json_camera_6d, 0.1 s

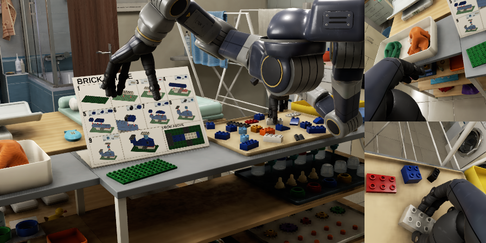R 369 -11 1837, 3 97 25, 10 -25 96, 30, tips 15 25 125, 24 69 125, 6 70 125, -10 40 66, -21 39 60. L -104 -64 1039, 3 97 25, 81 12 -57, 96, tips 15 12 123, 21 -106 124, 4 -106 125, -13 -107 122, -28 -104 102. Base. Camera 487, -3 -97 -25
{"right": {"position": [0.369, -0.011, 1.837], "rotation": [-0.995, 0.000, 0.102, 0.098, -0.253, 0.962], "gripper": 0.030, "thumb": [0.015, 0.025, 0.125], "index": [0.024, 0.069, 0.125], "middle": [0.006, 0.070, 0.125], "ring": [-0.010, 0.040, 0.066], "little": [-0.021, 0.039, 0.060]}, "left": {"position": [-0.104, -0.064, 1.039], "rotation": [0.581, -0.218, 0.784, 0.813, 0.120, -0.570], "gripper": 0.096, "thumb": [0.015, 0.012, 0.123], "index": [0.021, -0.106, 0.124], "middle": [0.004, -0.106, 0.125], "ring": [-0.013, -0.107, 0.122], "little": [-0.028, -0.104, 0.102]}, "base": [0.000, 0.000, 0.000]}

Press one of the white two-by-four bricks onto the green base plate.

{"right": {"position": [0.369, -0.022, 1.834], "rotation": [-0.994, -0.001, 0.106, 0.103, -0.252, 0.962], "gripper": 0.026, "thumb": [0.015, 0.025, 0.124], "index": [0.024, 0.069, 0.125], "middle": [0.006, 0.066, 0.125], "ring": [-0.010, 0.041, 0.066], "little": [-0.021, 0.039, 0.059]}, "left": {"position": [-0.104, -0.064, 1.039], "rotation": [0.581, -0.217, 0.784, 0.813, 0.119, -0.570], "gripper": 0.096, "thumb": [0.015, 0.012, 0.123], "index": [0.021, -0.106, 0.124], "middle": [0.004, -0.106, 0.125], "ring": [-0.013, -0.107, 0.122], "little": [-0.028, -0.104, 0.102]}, "base": [0.000, 0.000, 0.000]}
